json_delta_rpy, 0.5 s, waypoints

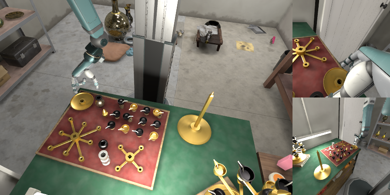R 434 -169 120, 25 24 -94, 58 -81 -5, 56, tips 15 -1 125, 15 95 126, 6 44 74. Base. Camera 844 251 700, -61 -19 -77, -33 94 3

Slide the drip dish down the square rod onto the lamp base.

{"arm": {"position": {"x": -13.5, "y": -35.4, "z": -46.0}, "rotation": {"roll": 2.3, "pitch": -3.2, "yaw": -9.9}, "thumb": {"thumb_x": 0.1, "thumb_y": 0.1, "thumb_z": 0.0}, "index": {"index_x": 0.1, "index_y": -0.7, "index_z": 0.0}, "middle": {"middle_x": 0.0, "middle_y": 0.0, "middle_z": 0.1}}}
